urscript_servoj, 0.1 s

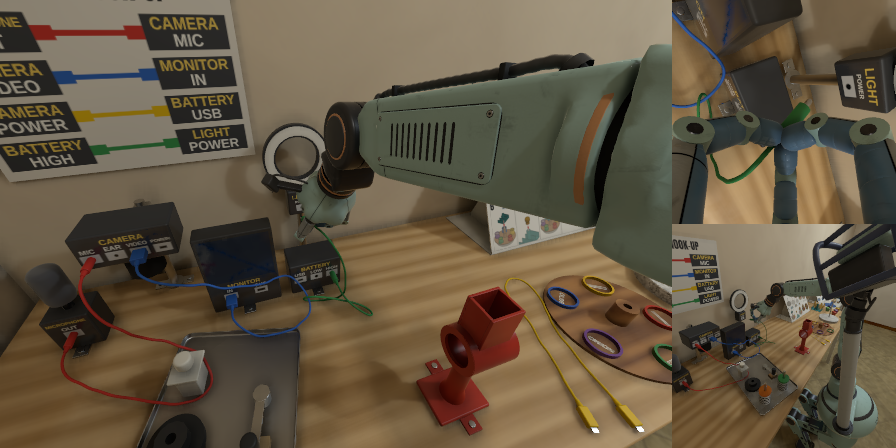R joints -8 -8 98 3 41 51, 544 85 184, 56 15 -82, 62 -73 29, 1, tips 0 -9 133, 5 3 130, -8 6 133. Torso joints 25. Base. Camera 106 182 487, 78 -26 -56, -32 -95 0
servoj([-0.1466, -0.1427, 1.7110, 0.0533, 0.7175, 0.8876])
rq_move(253)
set_thumb([0.000, -0.009, 0.133])
set_index([0.005, 0.003, 0.130])
set_middle([-0.008, 0.006, 0.133])
set_torso([0.025])
set_base([0.000, 0.000, 0.0000])

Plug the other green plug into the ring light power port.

servoj([-0.2194, -0.1269, 1.7080, -0.1686, 0.6837, 1.2322])
rq_move(255)
set_thumb([0.000, -0.003, 0.129])
set_index([0.001, 0.000, 0.127])
set_middle([0.000, -0.001, 0.126])
